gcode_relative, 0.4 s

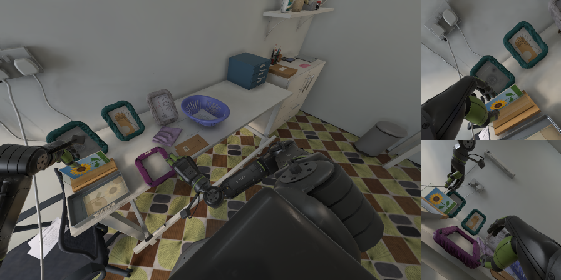R 433 -134 71, 82 7 -56, 55 12 82, 52, tips 15 13 124, 24 80 126, 6 81 125, -10 40 66, -21 40 59. L 630 151 144, 18 0 -98, -98 -1 -18, 27, tips 15 -26 124, 23 -68 126, 6 -68 125, -10 -41 66, -21 -39 60. Base. Camera 84 -51 577, 53 -43 -73, -63 -78 0

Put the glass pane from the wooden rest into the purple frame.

T1 G91 G1 X42.6 Y-34.1 Z15.5 A-3.1 B21.4 C8.4 S52.3
T2 G91 G1 X0.1 Y0.1 Z-3.9 A-0.1 B1.6 C-0.1 S27.8
